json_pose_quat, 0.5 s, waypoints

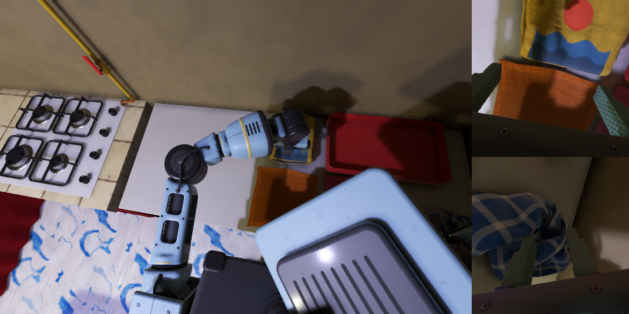R 385 -549 89, 53 -52 -67, 46 -48 74, 36. L 570 9 157, 9 0 -100, 0 -100 0, 110. Base. Camera 250 61 898, 33 16 -93, 16 -98 -11
{"right": {"position": [0.385, -0.549, 0.089], "rotation": [0.373, 0.845, 0.346, 0.163], "gripper": 0.036}, "left": {"position": [0.570, 0.009, 0.157], "rotation": [0.002, -0.999, -0.002, -0.045], "gripper": 0.110}, "base": [0.000, 0.000, 0.000]}

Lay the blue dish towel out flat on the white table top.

{"right": {"position": [0.387, -0.553, 0.083], "rotation": [0.393, 0.835, 0.350, 0.164], "gripper": 0.028}, "left": {"position": [0.570, 0.009, 0.158]}}
